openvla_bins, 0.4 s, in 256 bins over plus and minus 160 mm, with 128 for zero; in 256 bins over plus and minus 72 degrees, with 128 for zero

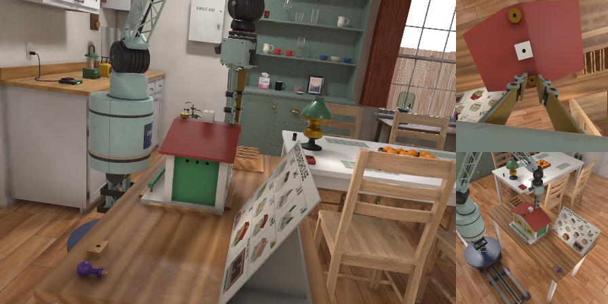R 16 -121 1195, -12 95 28, 46 -20 87, 27. Base. Camera 496, 11 -95 -28

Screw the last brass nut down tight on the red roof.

128 128 128 128 126 128 57 128 128 128
